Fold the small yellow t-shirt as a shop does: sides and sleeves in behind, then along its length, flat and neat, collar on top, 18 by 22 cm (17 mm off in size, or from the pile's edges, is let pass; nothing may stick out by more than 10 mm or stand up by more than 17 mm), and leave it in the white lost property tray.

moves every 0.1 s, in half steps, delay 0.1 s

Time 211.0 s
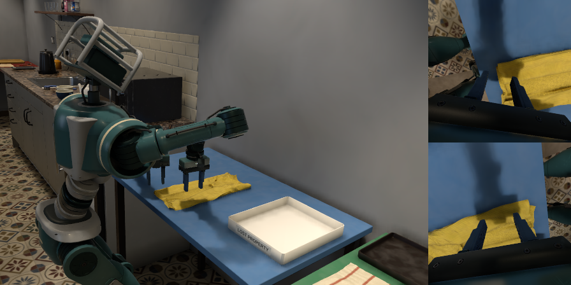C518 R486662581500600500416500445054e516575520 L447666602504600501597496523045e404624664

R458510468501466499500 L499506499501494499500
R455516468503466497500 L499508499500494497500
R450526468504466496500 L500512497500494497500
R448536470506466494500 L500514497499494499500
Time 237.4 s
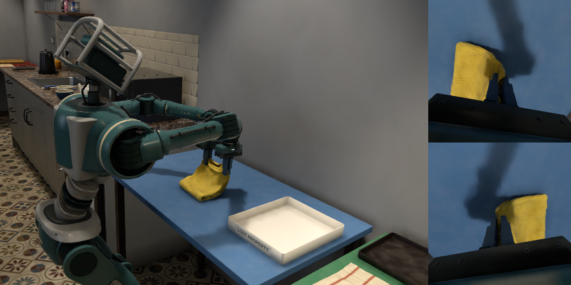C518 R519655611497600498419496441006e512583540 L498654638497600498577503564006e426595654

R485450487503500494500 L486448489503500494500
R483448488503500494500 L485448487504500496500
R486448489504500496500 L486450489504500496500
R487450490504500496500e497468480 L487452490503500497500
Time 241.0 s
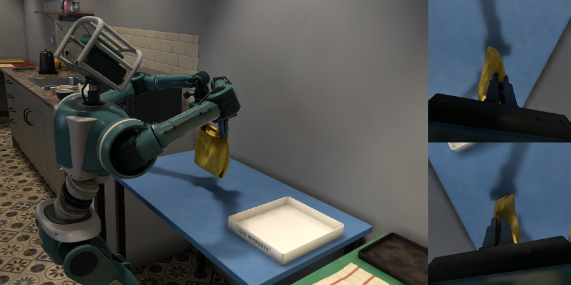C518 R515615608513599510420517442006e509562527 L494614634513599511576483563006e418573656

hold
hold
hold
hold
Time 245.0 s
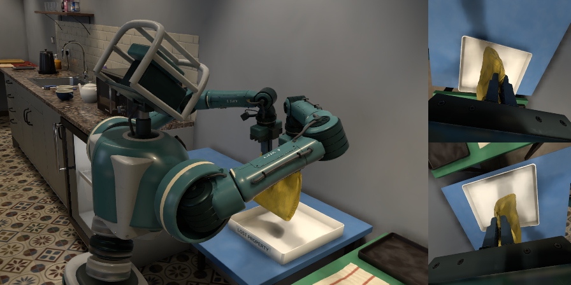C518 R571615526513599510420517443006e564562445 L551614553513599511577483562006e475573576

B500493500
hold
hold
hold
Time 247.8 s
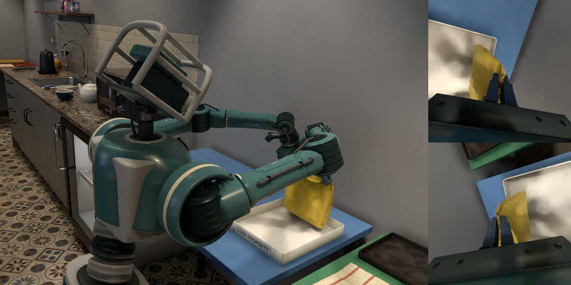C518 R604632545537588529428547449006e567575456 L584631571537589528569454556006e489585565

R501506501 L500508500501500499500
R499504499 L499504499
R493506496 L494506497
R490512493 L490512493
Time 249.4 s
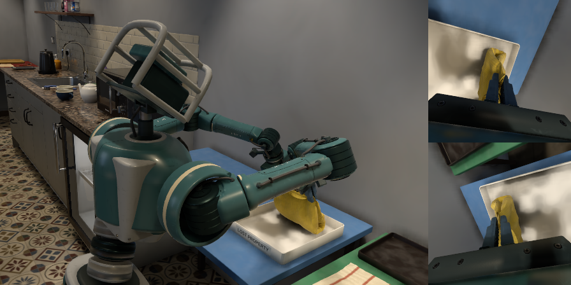C518 R589644533537588529428547449006e570574445 L569642559537588529568453556006e480587574

R465530473 L465530473e491504508
R466530474 L466532474e493506507
R468534476499500501500 L469532474499500501500e491514508
R468536476 L469536474e490548513
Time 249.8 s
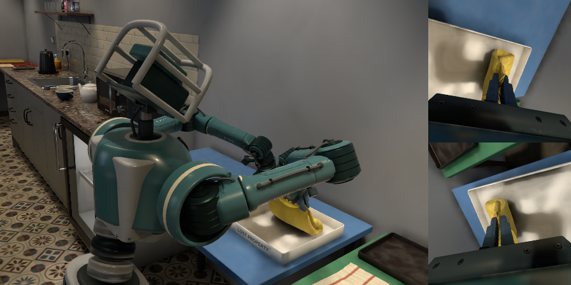C518 R582650528537588529428547449006e571574442 L561648554537588529568453556006e478588577

R472538477499500501500e503506497 L472538477e490576513
R475536480499500501500 L473538481499500501500e487582510
R478538483 L476538484e491570503
R480536486499500501500 L480536486500500503500e493558498
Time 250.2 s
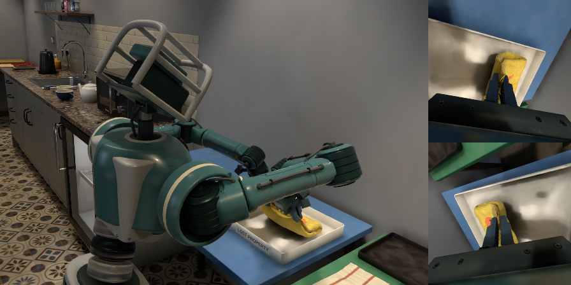C518 R576657523536589528427546449006e572576441 L556656549536589528569454557006e476601579

R482536487 L482536484e492556497
R482536487499500501500 L483536486499500501500e490550496
R483536488 L485536487e489544497
R489530491499500501500 L489532491499500501500e493532496
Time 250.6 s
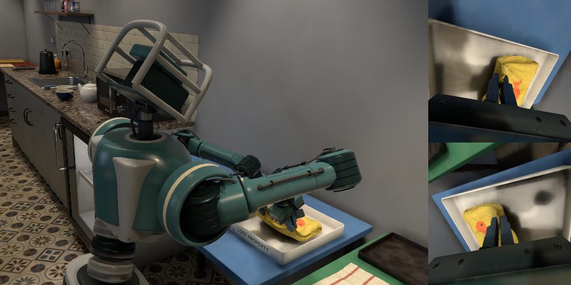C518 R572665520536589527427545448006e572579442 L552664546535590527569456557006e474612578

R490528493499500504500 L492528494e494524497
R494524494 L493524496499500501500e497516497
R496522496499500501500 L494520494e497516497
R496518496 L496518496499500501500
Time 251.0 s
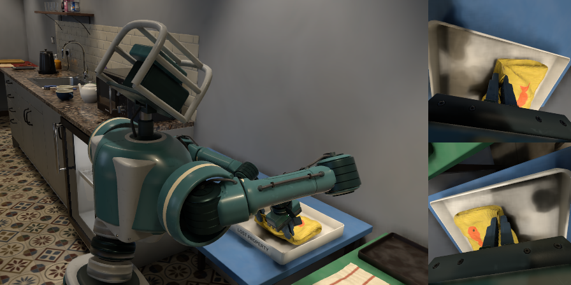C518 R571671519534590527426543448006e573582443 L550669545534590527570457557006e472618578

R496512499 L497514497
R499506499 L499508499
hold
R500502500
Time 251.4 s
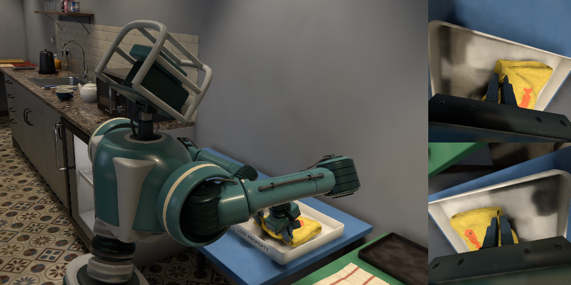C518 R570673518534590526426543448006e573584444 L550672545534590526570457558006e472620577

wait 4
L499500501
R500498503
hold
hold
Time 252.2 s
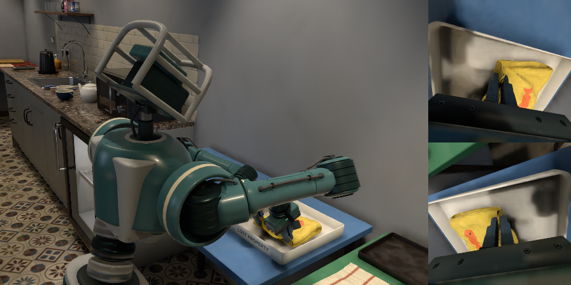C518 R570673519534590526426543448006e573584444 L550672545534590526570457557006e472620577

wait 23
R499504499499500501500 L500506500500502503500
R499508499496498504506 L499508499497502506506
R497508500494496506500 L497508497496502507500
R496506499494496506509 L496506499496504507513
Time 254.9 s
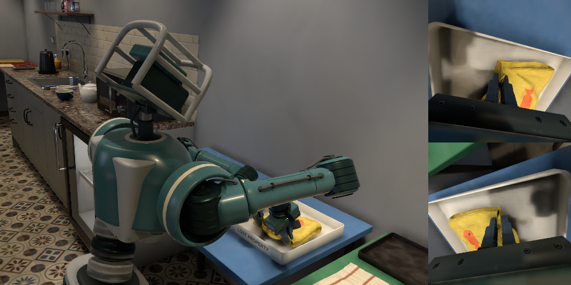C518 R570674519533591525426541447012e573584444 L550672545532591525571459557008e472620577

R494502497494498506500 L496504499496502507500
R496500496494500508500 L494502497494500508500
R496500496496500507500 L496500496496500507500
R496500496496500504500 L496500496496502504500
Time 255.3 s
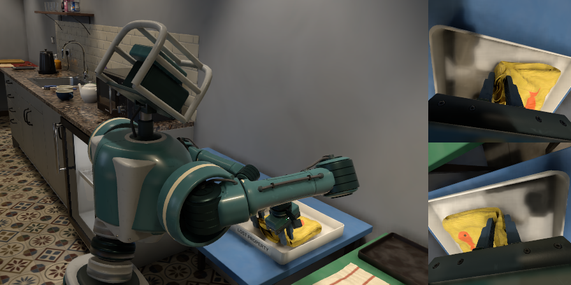C518 R569674518528594522425535444021e573584444 L549673544528594522574465558021e472620577

R490500493494496506500 L493498493497504506500
R487498490491492506500 L487498490497506508500
R483496486491490506500 L483496486496508510500
R480496486493490504500 L479496484496510510500
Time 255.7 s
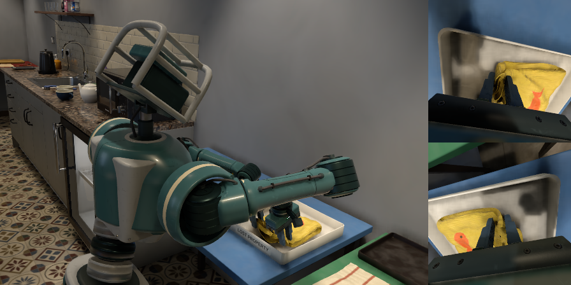C518 R567674517523595518425530441021e573584444 L547673543524595519577470556021e473620577

R480494486494492506500 L479494487496510510500
R482490484493492507500 L480490486496510510500
R485482487491490506500e497484497 L486484489496508510500
R489478491491490506500e497480497 L489478491496508507500
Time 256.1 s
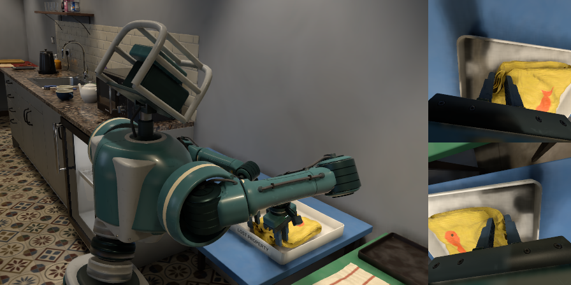C518 R563673513518597515428524435021e573583443 L543672540518597514583477551021e472619577

R493482496494494506500 L494480494497506506500
R499486499 L499484499499504504500
R500482500497498503500 L500482500499502504500
R500472500496496504500 L500472500496502504500
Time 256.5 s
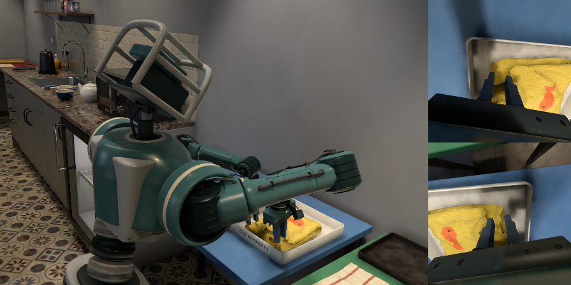C518 R562669512514598512430518431021e573580442 L541668538515598511586482548021e473617578

R499466499496496504500 L499466499496504504500
R497462497496496504500 L499462499497504506500
R500458494496496504500 L494458500497504506500
R502452490496498504500 L491452503497504506500
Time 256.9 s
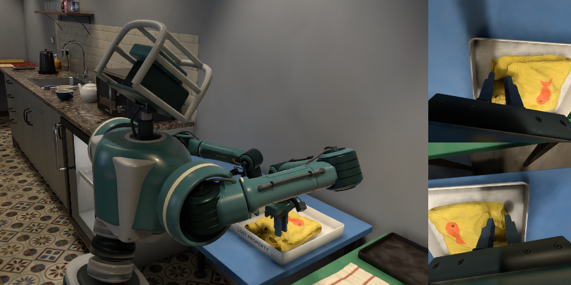C518 R561662512511599509432514428021e572577440 L541661538512599509587486546021e474614578

R503454486496498504500e496476482 L489452506497504506500
R503454486496498504500 L486454508497504506500
R504460485496498504500 L486460508499504504500
R503464483 L486466508497504503500
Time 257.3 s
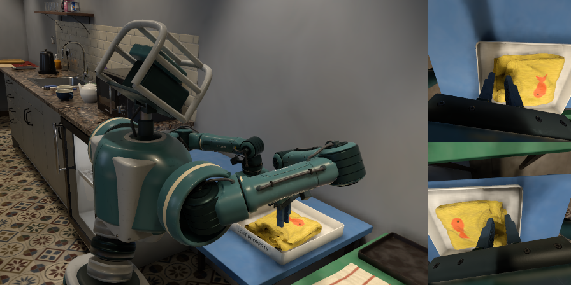C518 R562653510508599506433510426021e572573437 L539651539508599506589490544021e474609579

R503470483 L486470505499506501500
R502472484 L484472507
R502480487 L489480506
R502488493 L493488504500502500500
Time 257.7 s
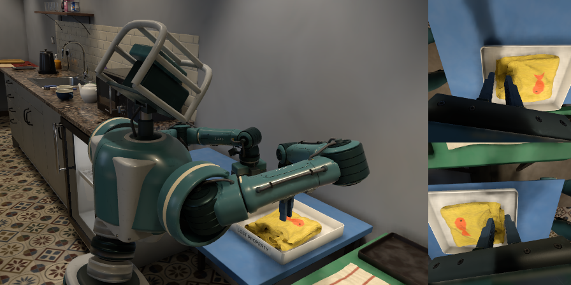C518 R562646506507600505433509426021e572571432 L536645541507600505591491541021e472606581

R501496496
hold
hold
hold
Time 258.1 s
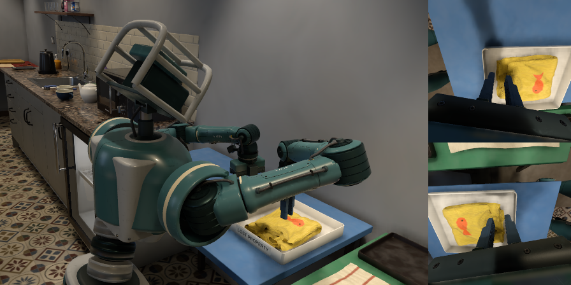C518 R563644505507600505433509426021e572570430 L535643541507600505591491540021e471605582

R501504504 L503502500
R503506506500502500503 L507506499500498500503
R504510510 L511510497499496501500
R508514514500504503500 L514514497499494501500
R510518519500506503500 L518518499499494501500
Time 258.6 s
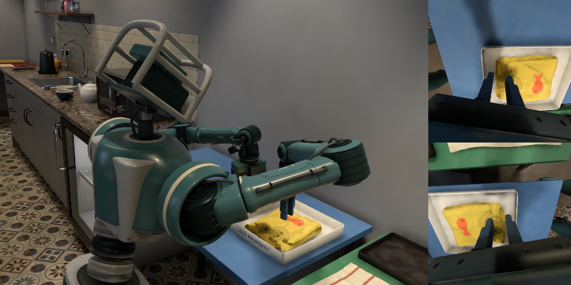C518 R563645506507600505432509427024e572571432 L536644541507600505591492541024e472606581

R511522523499508501505 L524522499499492501505
R512528524499508501500e500512531 L525528498499490501500
R514532526500508503503e498512533 L528532498499490501503
R514534523500510503500 L527534499499490501500
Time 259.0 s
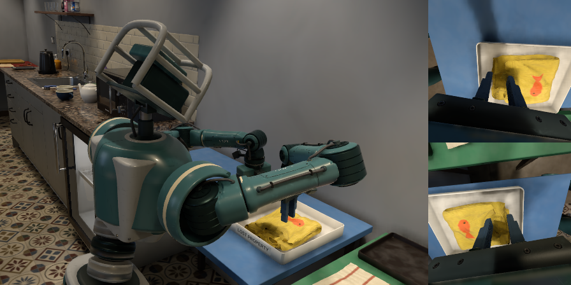C518 R565650511506600504429507430029e572573437 L540649540505600504588493547029e475608578

R512536521499510501503 L524534499499488501503
R512538519499510501500 L520536500499488501500
R511540517500510503500 L518540502499488501500
R511538514500508503500 L513540504499490501500
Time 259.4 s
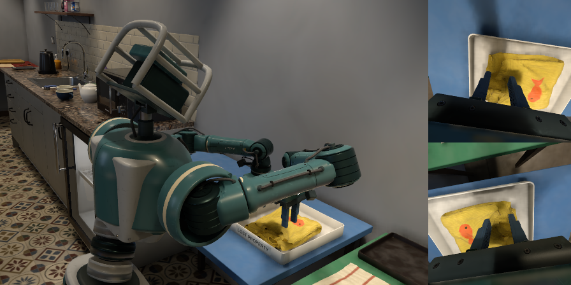C518 R568657515504600503424505435035e572577443 L546656540504600503584495554035e478611575

R510538510499506504500 L510540504497492503500
R507540507 L508540506
R506542506497502503500 L506540506497500503503
R504538504497500503500 L503538503
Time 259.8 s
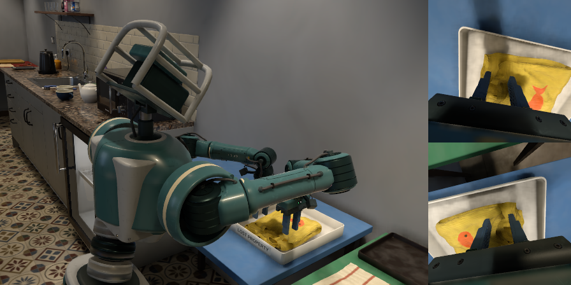C518 R570666517502600502421502439035e572583446 L548664541502600502581498559035e479615573

R503534503e498516513 L503534503497500503500
R503528500e498510510 L501528501
R501522499500500500500 L500522500
R500514500 L499514499
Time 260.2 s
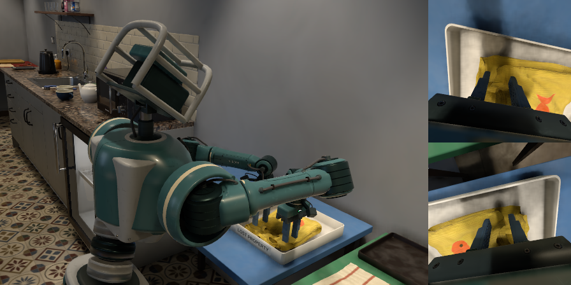C518 R571673518500600500421500439035e572587449 L549672542500600500581500558038e480618572

R500510500 L500510500
L500506500
hold
L501500499500500500497
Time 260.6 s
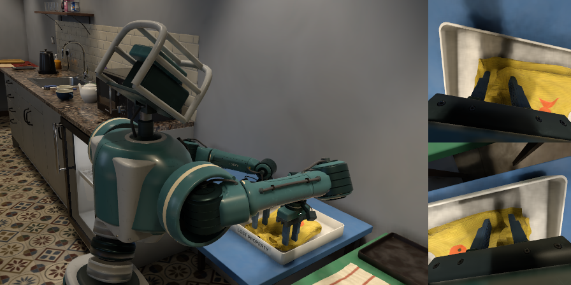C518 R571675518500600500421500439035e572588449 L549674542500600500581500558038e479619572

L500500500500500500509
L500500500
hold
hold
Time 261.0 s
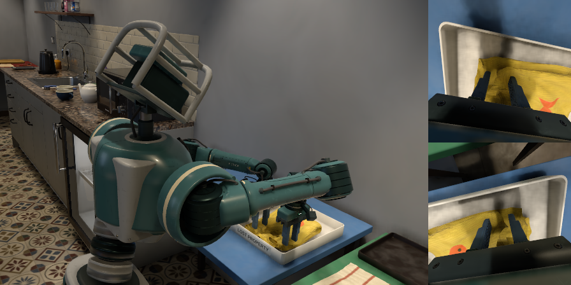C518 R571675518500600500421500439035e572588449 L549674542500600500581500558037e479619572

hold
R503502503500500500492 L503500503500500500490
R506504506500500500483 L507502504500500500490
R508504509 L510502507500500500490
R510502507500500500490 L510500507
R510500507500500500491 L510500507
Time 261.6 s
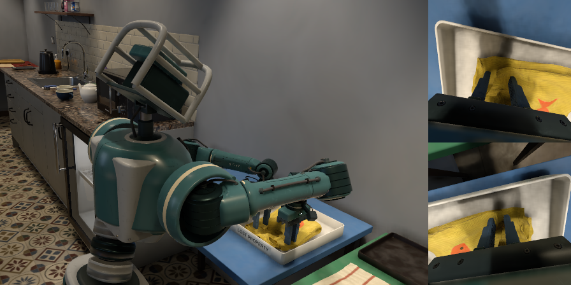C518 R572676519500600500421500439018e572589450 L550674543500600500581500558037e480619571

R508500506500500500494 L510500507500500500490
R508502506 L507500507500500500490
R506502503 L506500506500500500490
L503500503500500500491
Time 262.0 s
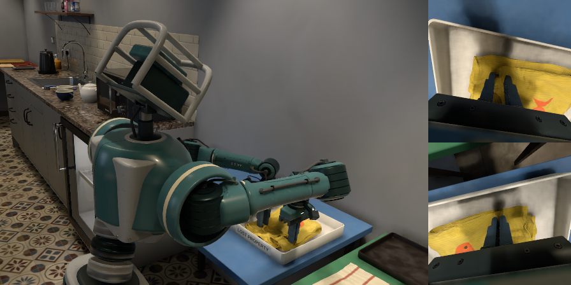C518 R573676520500600500421500439003e572590451 L552674544500600500581500558017e481619571

R501500501 L501500499500500500494
hold
L500502500500500500495
hold
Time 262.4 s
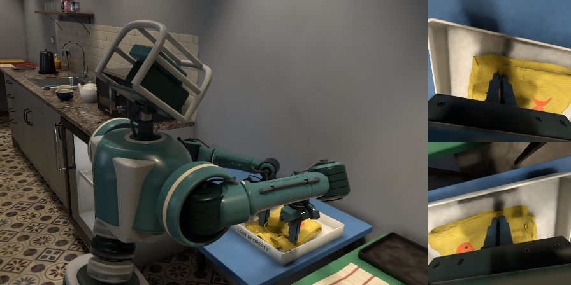C518 R574676520500600500421500439003e572590451 L552674544500600500581500558005e481618570

hold
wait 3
R500498500 L500496500
R500492500 L500492500
R500486500 L501488501
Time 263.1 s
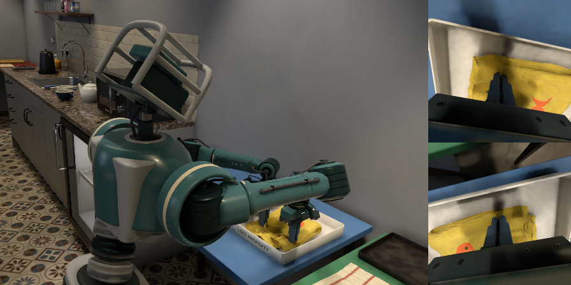C518 R574676520500600500421500439003e572590451 L552674544500600500581500558003e481618570

R500482500 L500484500
R500478500500500500495 L500478500
R500474500 L500474500
R500476500 L500476500
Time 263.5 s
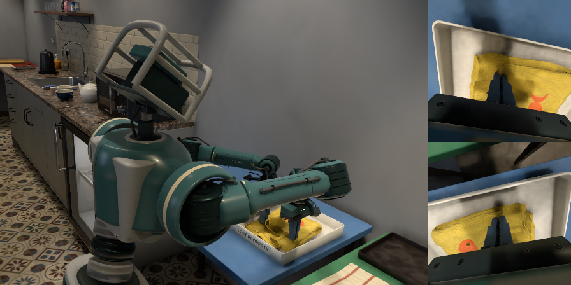C518 R574672520500600500421500439003e572588451 L552671544500600500581500558003e481617571

R500480500 L500480500
R500486500 L500484500
R500488500 L500488500
L500494500
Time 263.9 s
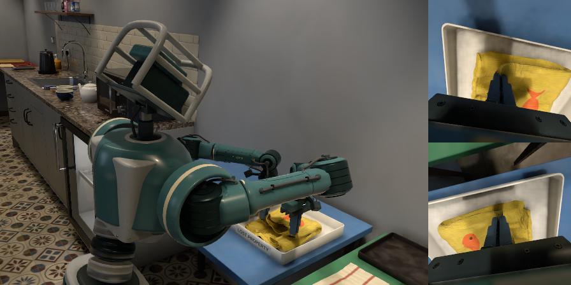C518 R574668520500600500421500439003e572586450 L552666544500600500581500558003e481615571

hold
hold
R500496500 L500496500501500499500
R500492500501500499500e499486496 L501492501503500497500
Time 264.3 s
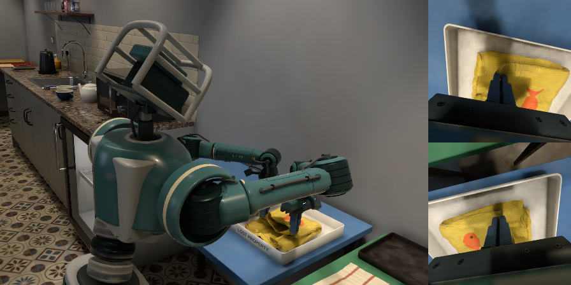C518 R574667520500600500421500439003e572586449 L552665544500600500581500558003e482615571

R501482501504500496500 L501484501504500493500
R501474501506500492500 L503476503506500492500
R500464503509502489500 L504468504507500490500
R500460503510500487500 L504462504509500489500
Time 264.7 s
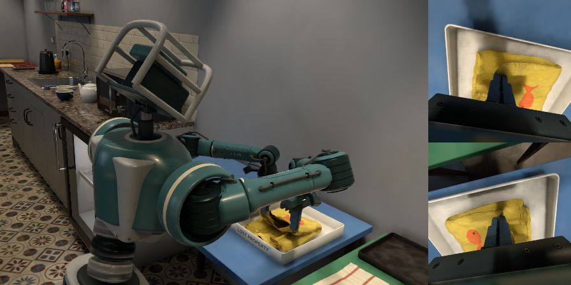C518 R574663521504600503421506439003e572583448 L552661545505600503581494558003e481613573

R503458503510500487500 L504460504510500487500
R503462503509500489500 L504460507510500487500
R504460504509500489500 L507460510509500489500
R506460506509500489500e493470490 L510460510507500490500
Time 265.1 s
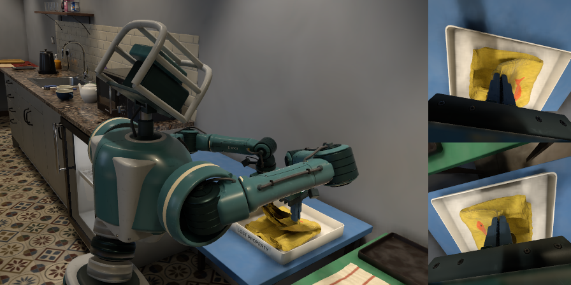C518 R574655521513599510422517439003e571577445 L553653546513599510580483558003e479609575

R506464506507500490500 L511464509507500490500
R504470507506500492500 L507470507506500492500
R503478506 L506478506506500494500
R503486503503500497500 L504486504
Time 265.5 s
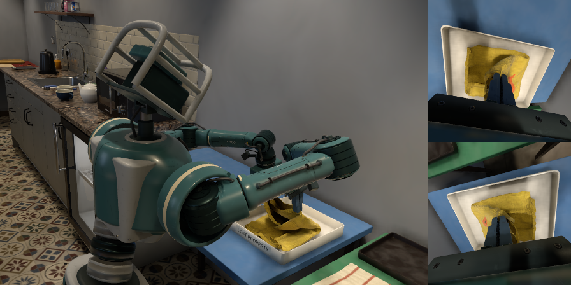C518 R575647523519597515424525440003e570572442 L555646548520597515579476556003e479606576

R500496500 L501498501501500499500
R497506497501500499500 L497506497501500499500
R492514494500500497500 L492512494
R489518491 L490518493501500499500
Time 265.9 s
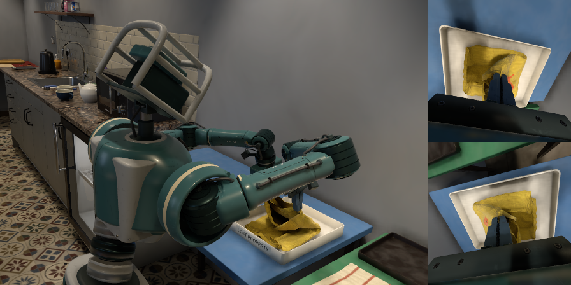C518 R575647522520597516424526441003e570571442 L555646548521596516578474556003e479605576

R487522490503500497500 L489524491501500496500
R487526490 L487528490
R486532489503500497500 L486532489503500497500
R486536489503500497500 L486536489503500497500e494510503
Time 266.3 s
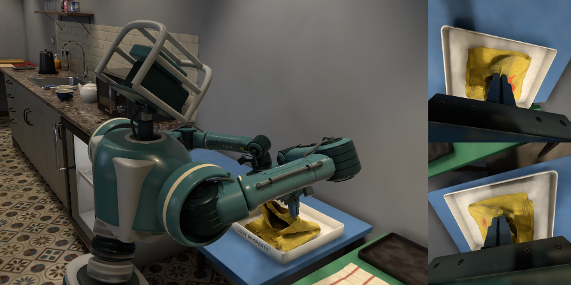C518 R572652521522596518424528441003e571572441 L552651546523596517578472556003e477608577

R486538489 L487538490
R487538490501500499500e501508507 L489538491501500499500
R490542493 L490540493
R493540496500500497500 L492540494
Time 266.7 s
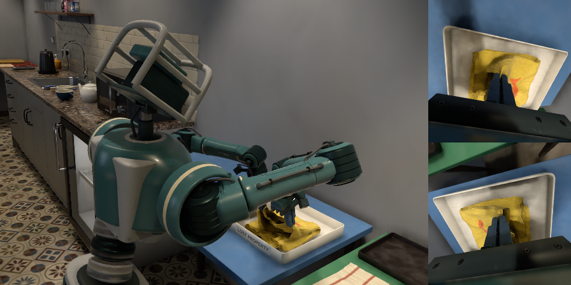C518 R570660518524595519425530441003e571575441 L550659544524595519577470556003e476611577

R494538494 L494538497
R494534497 L496534496
R496530499 L497530497501500499500
R500524500 L499526499
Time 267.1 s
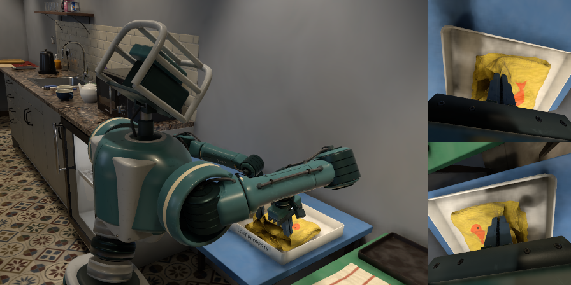C518 R569668517525595519425531441003e572578443 L549666543524595519577470556003e475615577

R500518500 L499518499
R500512500 L500512500
R500506500
hold
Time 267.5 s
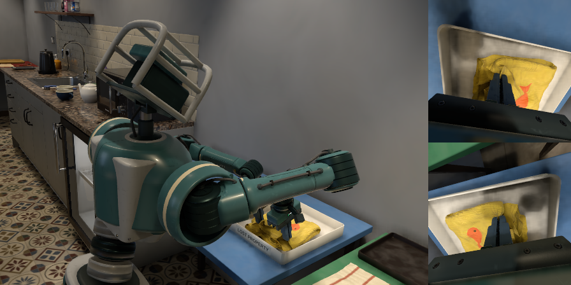C518 R569671517525595519425531441003e572581444 L549670543524595519577469556003e474617577

hold
hold
R500504500 L499506499
R499510499500500500510 L497510500500500500510
R497510497500500503509 L496510499499500501509
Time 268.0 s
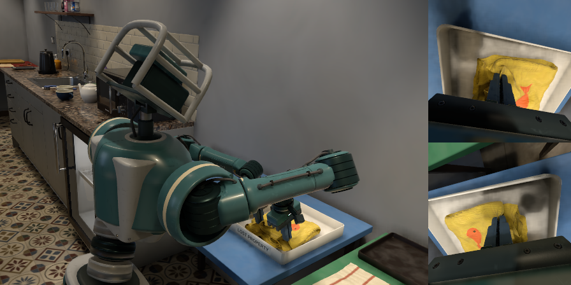C518 R568672517525595519425531441004e572581444 L549671543524595519577469556006e474617577

R496506496499500504510 L494504497497500503508
R493502496 L494502494497500503500
R493500496497500503500 L496500496497500503500
R494500497496500504500 L496500496496500504500
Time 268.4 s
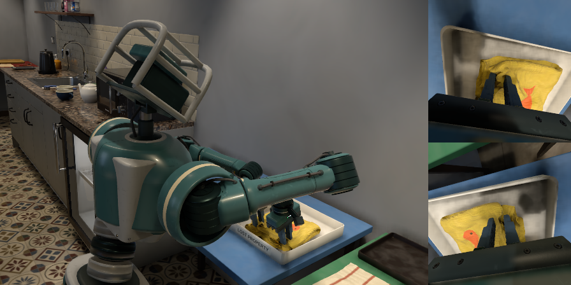C518 R567673516523596518425529441018e573582444 L547672542523596518578471556018e474618577

R496500496496500504500 L496500496496500504500
R492500494497500506500 L492500494497500506500
R487498490496500507500 L487498490496500507500
R485496487494500508500e499490499 L485494487494500508500
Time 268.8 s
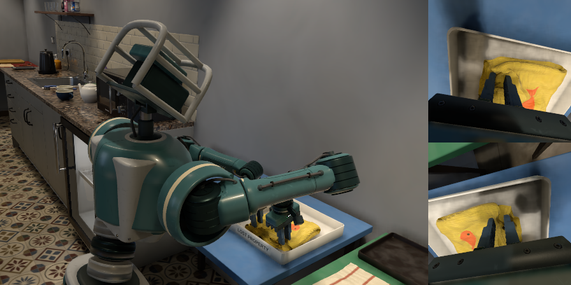C518 R566673516519597515424525440018e573582444 L546672541519597515579476557018e474618577

R485492487493500507500e497488500 L485492487494500508500
R485486490493500507500 L486486489493500507500
R487480493494500508500 L489480491493500507500
R494480494 L494482497
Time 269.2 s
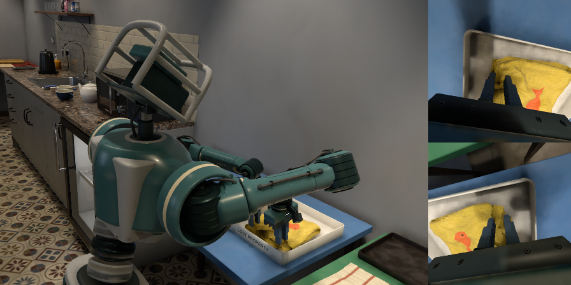C518 R563671513514598511422517440018e572580444 L543669538514598510580483558018e474618577

R500486497497498503500 L497486500500502503500
R501484499497496500500 L500484500500504503500
R500476500497494503500 L500476500499506504500
R499468499497492503500 L499470501499508504500
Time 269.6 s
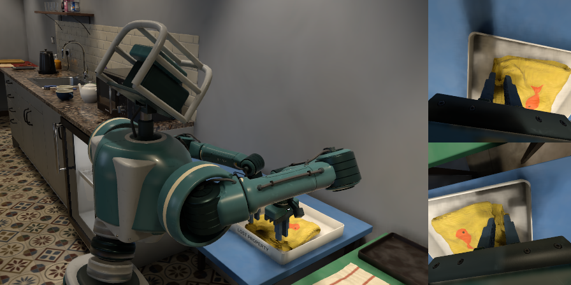C518 R562667513512599509423515438018e572579442 L542666538512599509581485556018e474616577

R501464496497492503497 L497466503499510504497
R502460493496490501500 L493460504499510504500
R502458490496492501500 L491456506499510504500
R503452486497492503500e496474479 L486452508497510503500
